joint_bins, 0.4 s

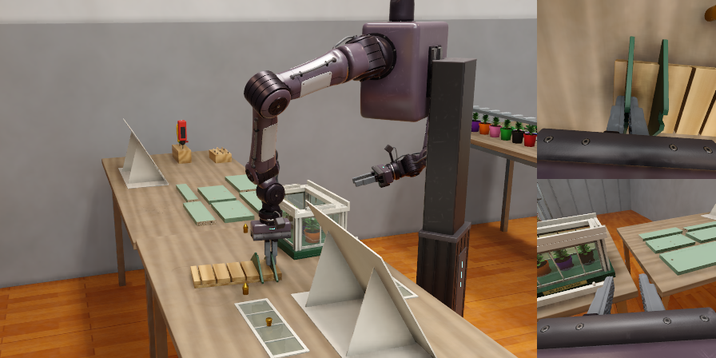R joints 6 70 -99 92 64 23 57, 294 -276 140, 78 56 -26, 59 -81 0, 34. L joints 66 62 -125 100 -34 -20 -105, 300 323 40, 0 0 -100, 72 69 0, 6. Torso joints 922. Base. Camera -582 1760 732, 51 -82 -26, -85 -52 -1

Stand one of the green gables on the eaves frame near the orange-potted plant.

128 128 128 128 128 128 128 79 138 141 131 145 114 125 130 0 128 128 128 128
